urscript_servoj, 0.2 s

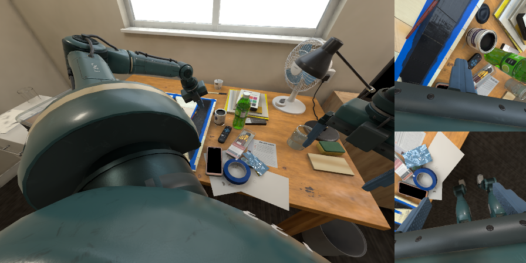R joints 95 2 -77 85 94 -103 84, 412 66 324, 0 0 -100, 0 -100 0, 110. L joints 53 100 -73 96 99 -45 62, 389 574 163, 41 -2 -91, 85 -36 39, 0. Torso joints 406. Camera 70 70 585, 35 61 -71, 86 -50 0
servoj([1.6572, 0.0378, -1.3494, 1.4804, 1.6365, -1.8017, 1.4608]) # right
rq_move(0) # right
servoj([0.9186, 1.7496, -1.2818, 1.6699, 1.7284, -0.7886, 1.0801]) # left
rq_move(255) # left
set_torso([0.406])

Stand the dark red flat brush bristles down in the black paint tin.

servoj([0.9176, 1.7486, -1.2839, 1.6683, 1.7310, -0.7864, 1.0791]) # left
rq_move(251) # left
